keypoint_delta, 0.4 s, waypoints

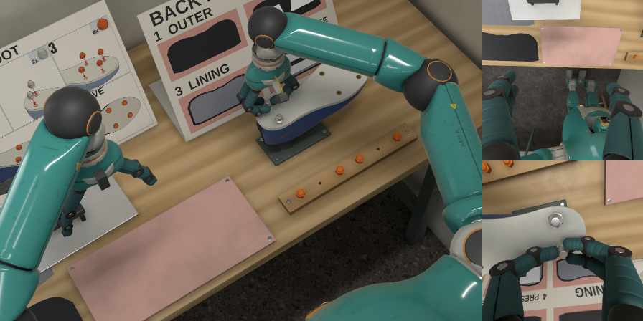R 8 1248 889, -1 100 0, -92 -1 -40, 7, tips 0 -14 129, 12 9 132, -12 11 131. L -246 1029 559, 0 100 0, 86 0 52, 126, tips 0 75 145, 12 -74 147, -12 -74 147. Base. Camera 1386, -3 85 52, 100 4 0

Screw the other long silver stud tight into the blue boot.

R500501501496499488504499510t500513492i500490493m500488493 L500500500
